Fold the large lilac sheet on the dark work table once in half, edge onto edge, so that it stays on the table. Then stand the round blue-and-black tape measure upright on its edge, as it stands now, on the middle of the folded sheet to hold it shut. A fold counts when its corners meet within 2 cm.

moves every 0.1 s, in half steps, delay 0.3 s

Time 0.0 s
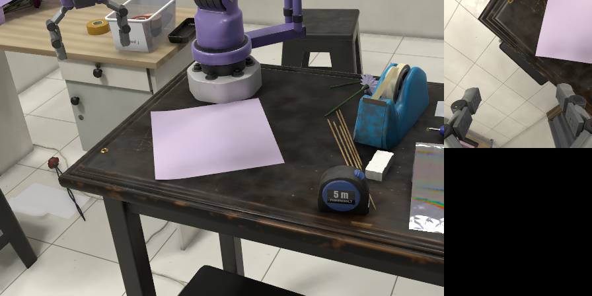C532 R444588464500600500595500532082

hold
R515506495500494500500
R539516485500486500500
R565526475500478500500
R583534468500470500500
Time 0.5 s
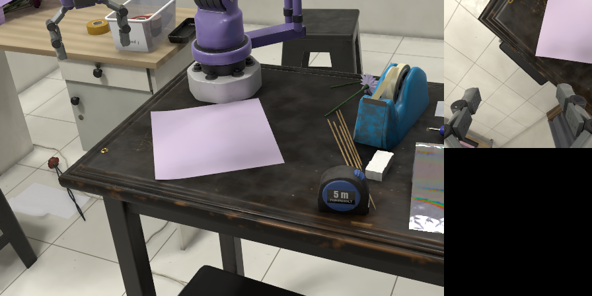C532 R445588464500600500594500533082

R594536464500466500500
R596538462500466500500
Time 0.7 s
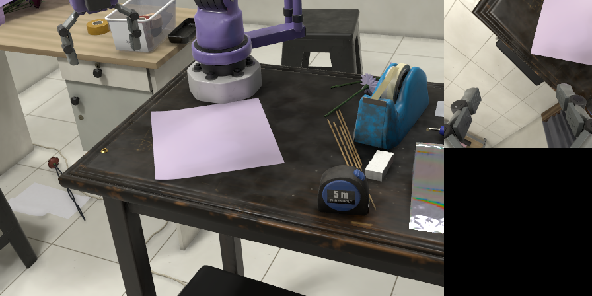C532 R450590462500600500592500539082

R596538462498466498500
R596538462498466498500
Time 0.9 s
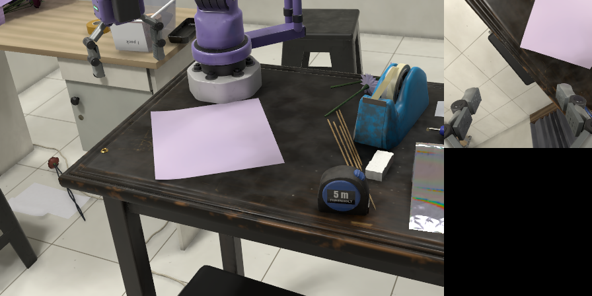C532 R460594458499600500587500550082

R598538463500466498500
R598538463500466498500
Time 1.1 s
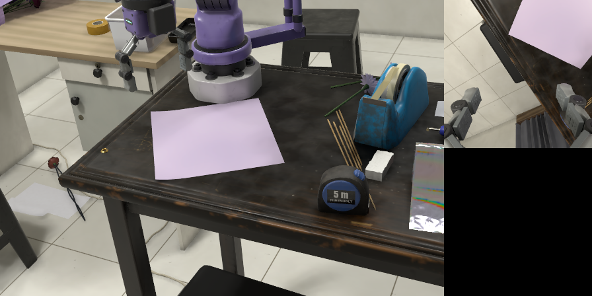C532 R470598454499600500579501561082

R596538462498466498500
R596540462498466498500
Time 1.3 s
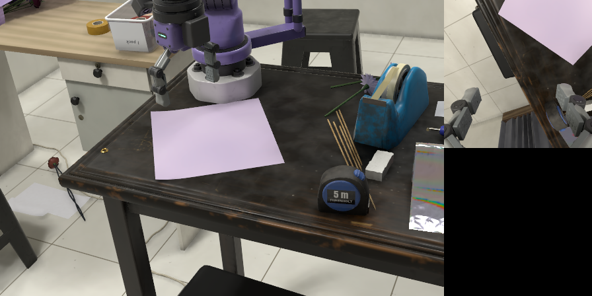C532 R481602450499600500571500571082

R596540462498466498500
R596538462498466498500
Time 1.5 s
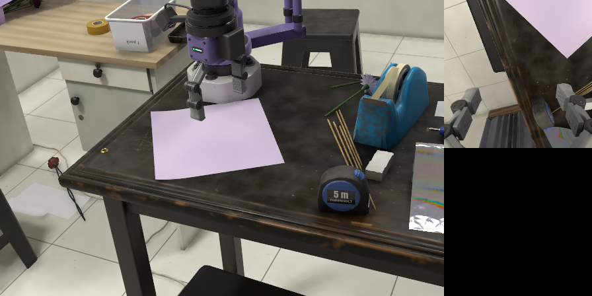C532 R492607446499600501561500579082

R590534465498468498500
R577532469498472498500
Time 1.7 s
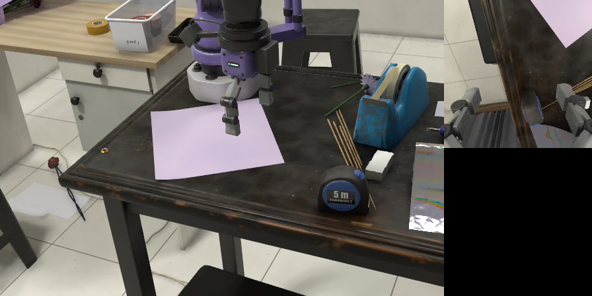C532 R502611442499600501551500586082

R559526474498478498500
R544518481500484498500
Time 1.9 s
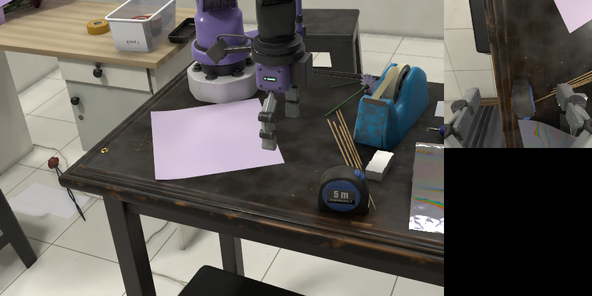C532 R513615438499600501539500592082

R528510489500490500500
R511504494498496500500
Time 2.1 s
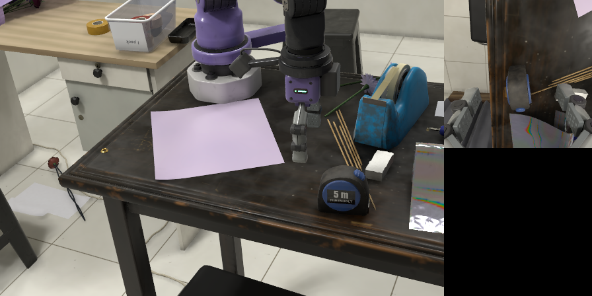C532 R520618435500600500530500595082

hold
hold
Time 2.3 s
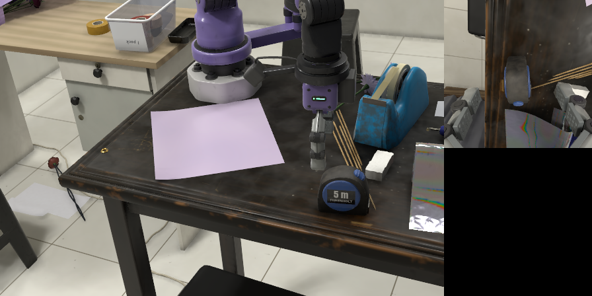C532 R525620434500600501525499597082

R500502500500500500493
R509510497
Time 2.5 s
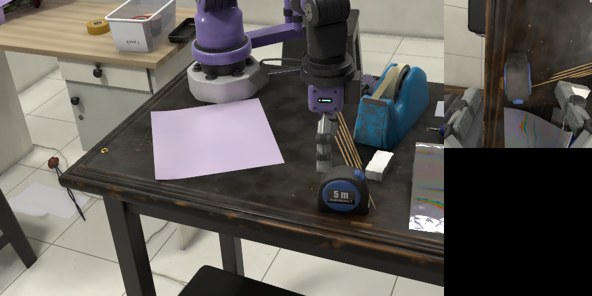C532 R525620433500600500524500597082

R517520495500500500481
R521528494500502500500
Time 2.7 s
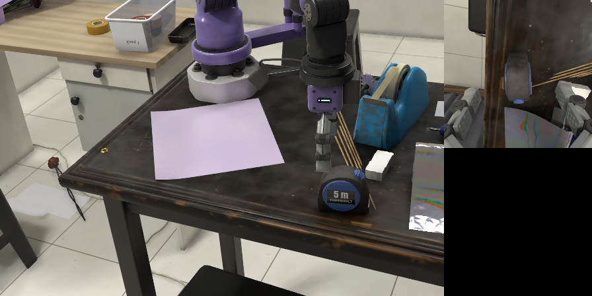C532 R525620433500600500524500597082

R523536494500502500479
R519544495
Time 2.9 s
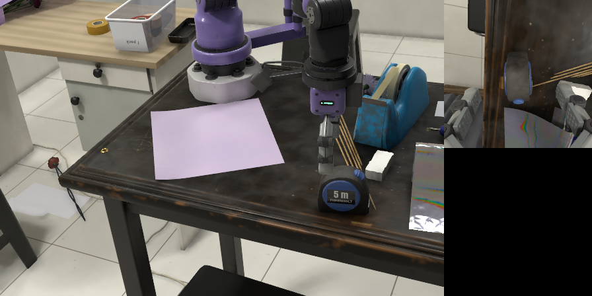C532 R527622433500600500524500597079

R513546496
R507538497
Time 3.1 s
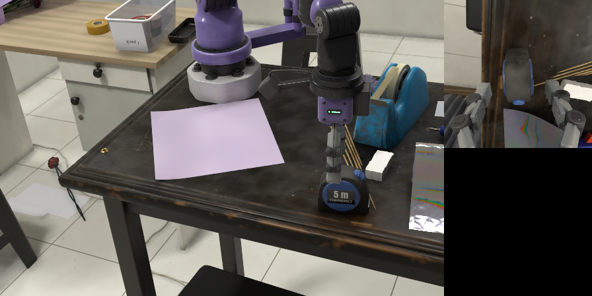C532 R529625432500600500525500597060

R500526498
R500514500
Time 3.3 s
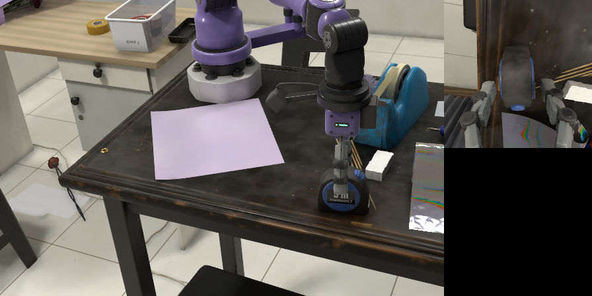C532 R531630432499600500525500597052

hold
hold
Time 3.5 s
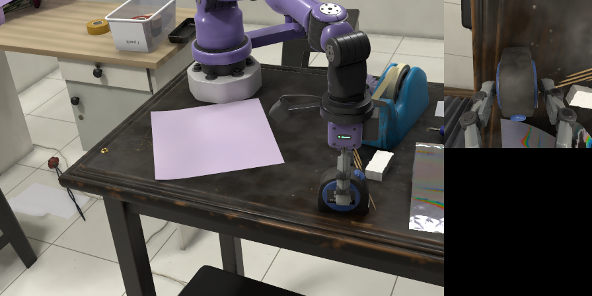C532 R532634432499600500525500597052

R500498500500500498468
hold
